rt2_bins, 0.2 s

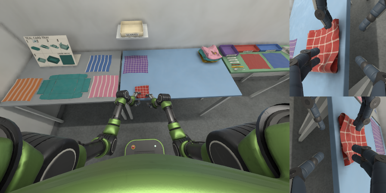R 526 -49 775, 61 50 -61, 71 -1 71, 60, tips 0 -39 146, 12 38 147, -12 38 147. L 545 31 773, 54 -52 -66, -77 1 -64, 76, tips 0 47 146, 12 -46 147, -12 -46 147. Base. Camera 98 -3 1634, 48 -2 -88, -4 -100 0

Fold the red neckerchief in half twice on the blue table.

0 128 128 123 128 128 128 123 128 127 128 128 129 128 128 129 128 129 128 123 128 129 128 88 128 129 128 128 127 128 128 127 128 128 128 128
